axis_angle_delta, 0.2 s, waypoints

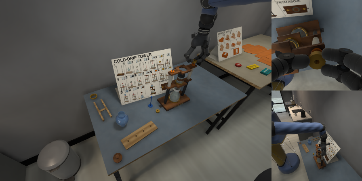R 794 -534 343, -1 -3 -100, 4 -100 3, 18, tips 0 -23 159, 15 17 160, -15 18 160. Base. Head -10 43. Camera 138 -22 774, 72 -13 -69, -18 -98 0

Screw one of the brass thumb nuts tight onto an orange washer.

position: 0.0 0.0 -0.5; gripper: 0.3; thumb: 0.0 0.4 -0.1; index: 0.0 -0.4 -0.2; middle: 0.0 -0.5 -0.2
base: 0.0 0.0 0.0
